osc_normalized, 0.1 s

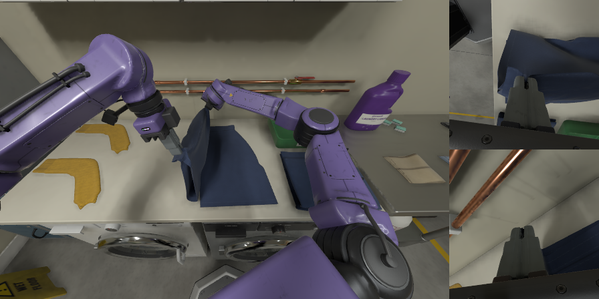R 775 -265 158, 78 -8 -62, -50 -67 -55, 4. L 435 -40 245, -10 -19 -98, 88 -47 0, 3. Base. Head -26 46. Camera 123 -35 535, 63 -30 -72, -43 -90 0

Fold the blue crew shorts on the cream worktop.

[0.027, 0.085, -0.004, 0.002, 0.013, 0.030, 0.96, 0.004, 0.050, 0.001, 0.000, 0.009, 0.030, 1.00, 0.000, 0.000, -0.027, 0.000, 0.000]
